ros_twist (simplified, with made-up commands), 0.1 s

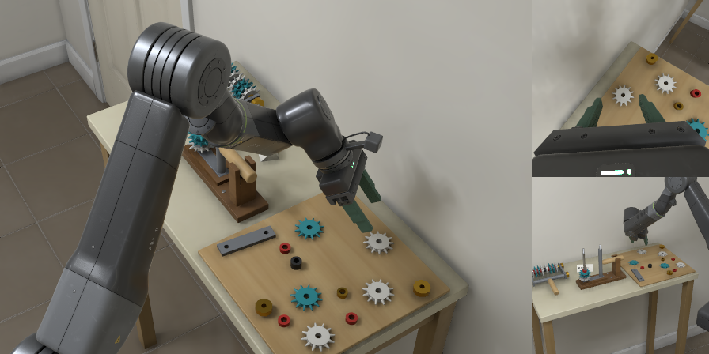R 675 -102 84, 18 -52 -84, -94 -33 1, 66. Camera -207 -527 1102, 58 43 -70, 59 -80 0

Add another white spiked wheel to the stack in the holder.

twist: {linear: {x: 0.004, y: -0.077, z: -0.087}, angular: {x: 0.00, y: 0.00, z: 0.00}}
gripper: {position: 0.066}
